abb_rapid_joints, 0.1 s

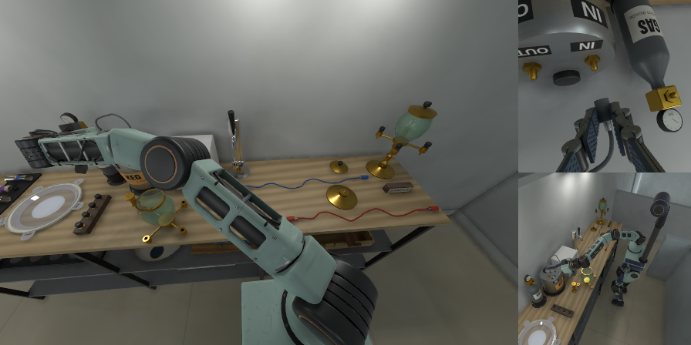R joints -46 63 42 47 -105 58 -94, 592 664 308, 87 26 -42, -29 96 -1, 19. Torso joints 399. Base. Head -5 47. Camera 0 128 685, 68 -6 -73, -9 -100 0
MoveAbsJ [-46.1,63.5,42.3,47.0,-104.7,57.7,-93.7], vmax, fine, tool0;
g_MoveTo 18.9;
Set_torso [398.9];
Set_base [0.0,0.0,0.0];
Set_head [-4.9,47.0];

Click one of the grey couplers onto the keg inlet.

MoveAbsJ [-45.8,63.7,42.1,46.8,-104.7,57.2,-93.7], vmax, fine, tool0;
g_MoveTo 0.2;
Set_base [0.0,-0.1,0.0];
